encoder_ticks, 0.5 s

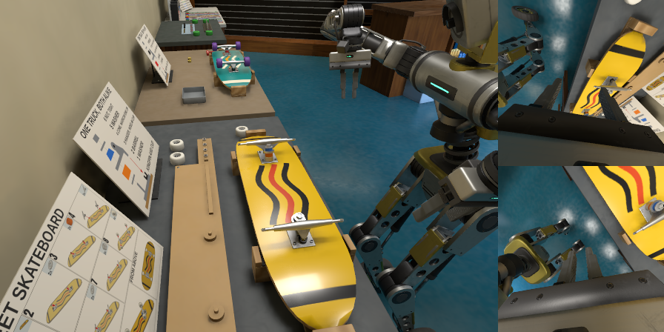R joints 112 46 -81 120 121 -89 13, 322 -99 298, -3 26 -97, 91 -40 -13, 19. L joints 133 97 -111 116 -69 91 -64, 343 363 241, 22 -37 -90, 98 7 20, 70. Torso joints 406. Base. Camera 756 740 645, -13 -82 -56, -99 16 -1
3325,2569,1124,3411,3424,1039,2200,19,3559,3151,784,3372,1264,3081,1321,70,406,0,0,2048

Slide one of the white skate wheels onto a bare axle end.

3324,2569,1123,3412,3423,1039,2200,19,3497,3176,634,3144,1288,2866,1244,70,407,0,0,2048
